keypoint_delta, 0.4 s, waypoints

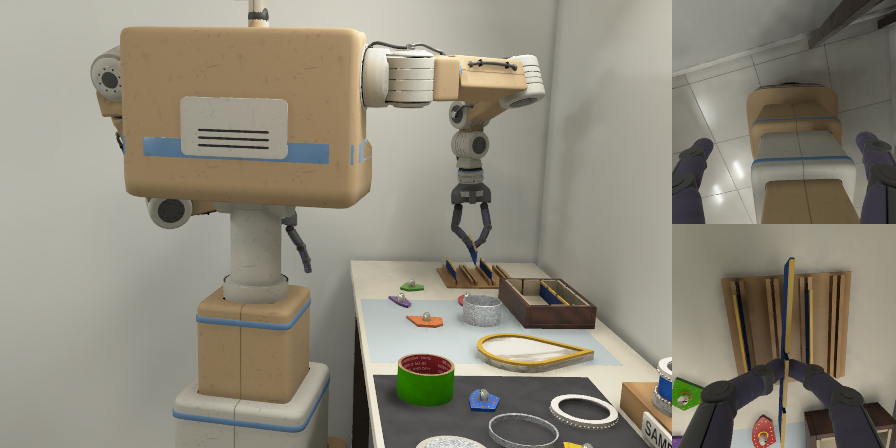R 332 371 1623, 8 100 0, 99 -8 -9, 0, tips 0 -5 145, 0 7 146. L -130 426 1593, 0 100 0, 98 0 -20, 126, tips 0 75 146, 0 -74 147. Base. Camera 463, 0 20 98, 100 -2 0

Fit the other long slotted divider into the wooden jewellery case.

R522498452498500504494499474t500527482i500461470 L500500500500500500500500500 B500500500
